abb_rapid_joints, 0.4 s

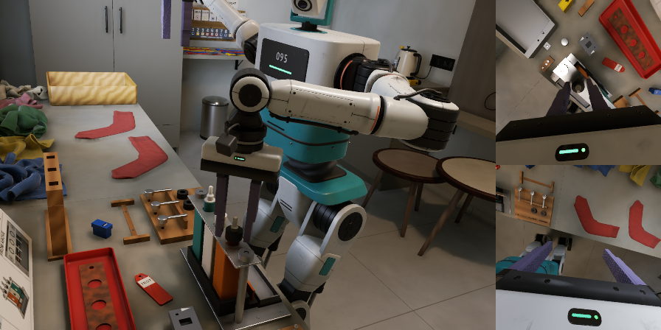R joints 149 57 -109 107 130 -111 52, 330 -282 1195, 0 0 -100, 0 -100 0, 128. L joints 91 60 -85 92 -89 95 -101, 486 360 952, 1 0 -100, 73 -68 1, 41. Torso joints 354. Base. Camera 844 889 1362, -53 -75 -40, -84 53 10
T_ROB_R: MoveAbsJ [149.3,57.1,-108.7,107.1,129.9,-111.1,52.4], vmax, fine, tool0;
T_ROB_R: g_MoveTo 128.0;
T_ROB_L: MoveAbsJ [91.0,60.5,-85.4,92.3,-89.4,95.0,-101.3], vmax, fine, tool0;
T_ROB_L: g_MoveTo 40.6;
Set_torso [353.7];
Set_base [0.0,0.0,0.0];

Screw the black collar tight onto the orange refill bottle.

T_ROB_R: MoveAbsJ [148.4,57.2,-107.7,107.1,129.7,-111.4,52.7], vmax, fine, tool0;
T_ROB_L: MoveAbsJ [90.8,60.5,-85.3,92.4,-89.6,95.0,-47.1], vmax, fine, tool0;
Set_base [0.1,0.0,0.0];
